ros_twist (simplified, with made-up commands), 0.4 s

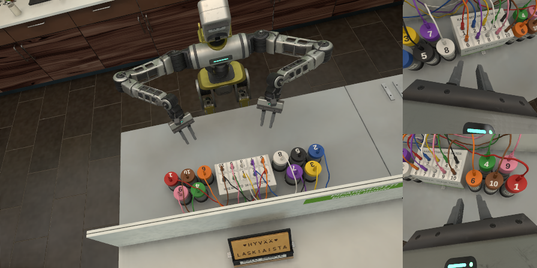R 471 -224 228, 58 23 -78, 37 -93 0, 30. L 474 140 226, 54 -30 -78, -49 -87 0, 30. Base. Camera 1112 -72 1351, -50 -7 -86, 14 98 -17

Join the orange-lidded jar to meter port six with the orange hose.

right_twist: {linear: {x: -0.154, y: -0.055, z: 0.040}, angular: {x: 0.00, y: 0.00, z: 0.00}}
right_gripper: {position: 0.030}
left_twist: {linear: {x: -0.143, y: 0.109, z: 0.042}, angular: {x: 0.00, y: 0.00, z: 0.00}}
left_gripper: {position: 0.030}
cmd_vel: {linear: {x: 0.000, y: 0.000}, angular: {z: 0.000}}
